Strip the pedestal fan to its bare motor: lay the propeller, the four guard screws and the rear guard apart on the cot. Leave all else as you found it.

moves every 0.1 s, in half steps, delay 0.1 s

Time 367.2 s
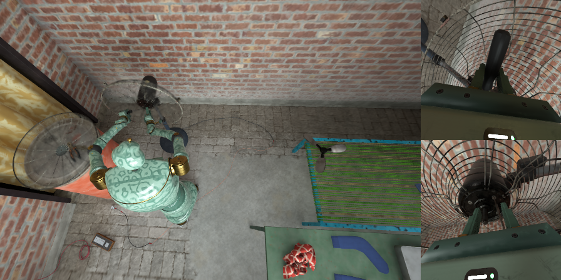C566 R350839472474497597500600503044e426818389 L301850473490551586474416547026e281806361

L513538499498500476500
L516540499499500474500
L517538500499500474500
L518538499499500474500
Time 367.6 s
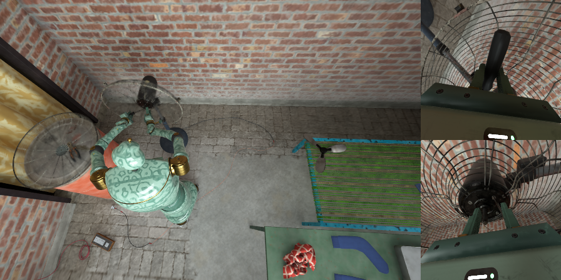C566 R350839472474497597500600503044e426818389 L304860473500553585459423548026e283810360

L518536499499498474500
L521536498499498474500
L523534499498500476500
L526534499498500476500
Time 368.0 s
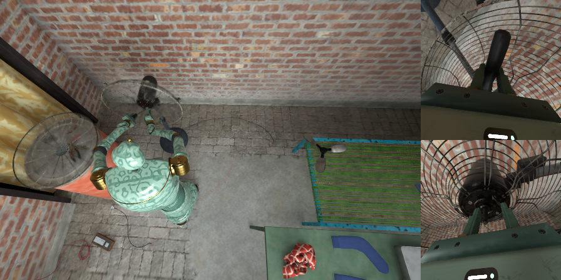C566 R350839472474497597500600503044e426818389 L308867473509552585447431549026e286813361

L523530499498498476500
L516516499
hold
L500498500498498499500
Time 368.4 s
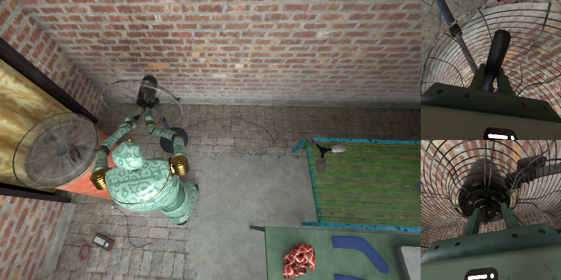C566 R350839472474497597500600503044e426818389 L312872473516551584439438550026e290814362

hold
hold
hold
L499502487
